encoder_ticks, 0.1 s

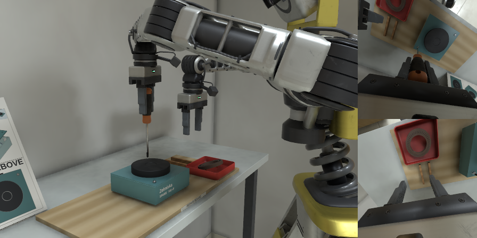R joints 103 80 -104 134 -90 88 -100, 308 -295 134, 0 -1 -100, 45 89 0, 60. L joints 108 -18 -98 54 112 -89 57, 427 -153 221, 0 0 -100, 23 97 0, 33. Torso joints 410. Base. Camera 220 721 368, 13 -97 -19, -99 -13 0
3224,2960,860,3569,1027,3045,911,60,3277,1847,930,2667,3323,1034,2702,33,410,0,0,2048

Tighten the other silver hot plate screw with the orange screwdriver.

3224,2961,860,3569,1028,3046,910,60,3300,1846,896,2671,3364,1055,3015,23,409,0,0,2048
